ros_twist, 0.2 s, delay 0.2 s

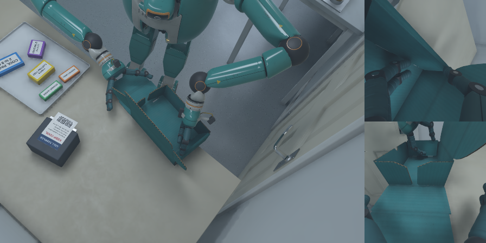R 425 38 891, 39 86 -34, 91 -40 3, 126, tips 0 -102 126, 12 101 129, -12 101 129. L 545 276 909, 62 10 -78, 77 14 62, 60, tips 0 43 145, 12 -35 147, -12 -34 146. Base. Camera 992 248 1963, -45 0 -89, -34 93 17

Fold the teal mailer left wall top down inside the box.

right_twist: {linear: {x: 0.014, y: 0.092, z: 0.004}, angular: {x: -0.01, y: 0.01, z: -0.10}}
right_gripper: {position: 0.126}
right_thumb: {thumb_x: 0.000, thumb_y: 0.000, thumb_z: 0.000}
right_index: {index_x: 0.000, index_y: 0.000, index_z: 0.000}
right_middle: {middle_x: 0.000, middle_y: 0.000, middle_z: 0.000}
left_twist: {linear: {x: 0.000, y: 0.000, z: 0.000}, angular: {x: 0.00, y: 0.00, z: 0.00}}
left_gripper: {position: 0.045}
left_thumb: {thumb_x: 0.000, thumb_y: 0.005, thumb_z: 0.000}
left_index: {index_x: 0.000, index_y: 0.000, index_z: 0.000}
left_middle: {middle_x: 0.000, middle_y: 0.000, middle_z: 0.000}
cmd_vel: {linear: {x: 0.000, y: 0.000}, angular: {z: 0.00}}
